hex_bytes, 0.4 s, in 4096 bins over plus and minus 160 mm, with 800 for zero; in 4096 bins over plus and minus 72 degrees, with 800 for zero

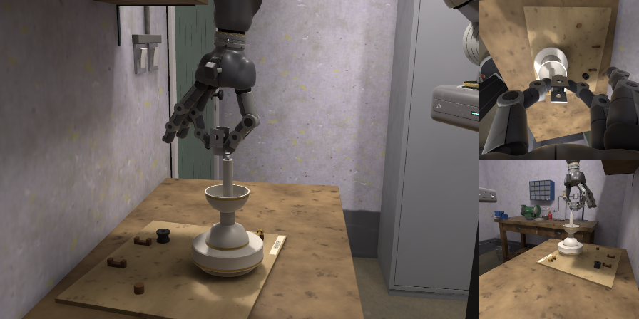R -38 194 941, -11 99 0, -93 -11 34, 22, tips 0 -24 175, 30 95 177, 0 21 177, -30 95 177. Camera 482, 0 24 97, 100 -1 0

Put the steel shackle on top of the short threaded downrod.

71779D7C28477F0797F35800800800800800800800800800800800800
